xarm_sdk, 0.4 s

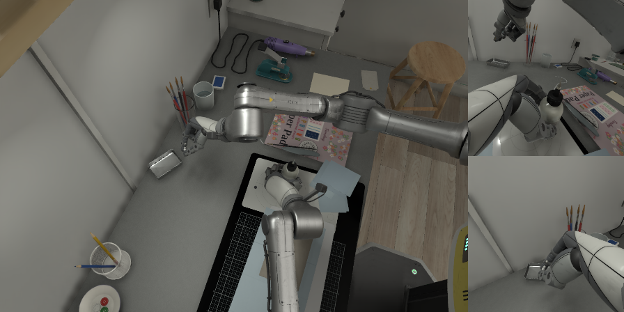R 857 -97 153, 40 50 -77, 76 -65 -2, 0, tips 17 39 133, 18 55 134, 7 49 67, -11 46 60. L 556 -169 65, -14 -71 -68, -98 20 0, 42, tips 13 -19 134, 25 -76 136, 7 -77 135, -11 -71 131. Camera 556 290 964, 17 -45 -88, -94 -35 0
right.set_servo_cartesian([857.1, -96.7, 153.3, -178.2, -39.7, 48.5])
right.set_gripper_position(0)
right.move_thumb(16.7, 39.2, 133.5)
right.move_index(18.1, 55.5, 134.4)
right.move_middle(6.9, 48.6, 67.5)
right.move_ring(-11.0, 46.3, 60.1)
left.set_servo_cartesian([555.8, -168.6, 64.9, -179.7, -46.8, -101.6])
left.set_gripper_position(343)
left.move_thumb(13.3, -18.6, 134.0)
left.move_index(24.9, -76.3, 135.7)
left.move_middle(6.8, -77.1, 135.0)
left.move_ring(-10.9, -70.8, 131.1)

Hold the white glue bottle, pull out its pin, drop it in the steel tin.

right.set_servo_cartesian([924.0, -80.2, 102.1, -179.6, -38.8, 32.9])
right.set_gripper_position(2)
right.move_thumb(16.7, 50.1, 130.5)
right.move_index(19.7, 45.6, 131.0)
right.move_middle(6.9, 48.6, 67.8)
right.move_ring(-11.0, 45.7, 60.3)
left.set_servo_cartesian([555.9, -168.4, 64.9, -179.7, -46.8, -101.7])
left.set_gripper_position(221)
left.move_thumb(11.3, -49.1, 126.0)
left.move_index(22.9, -60.7, 131.8)
left.move_middle(6.1, -65.2, 131.2)
left.move_ring(-11.0, -68.4, 130.7)
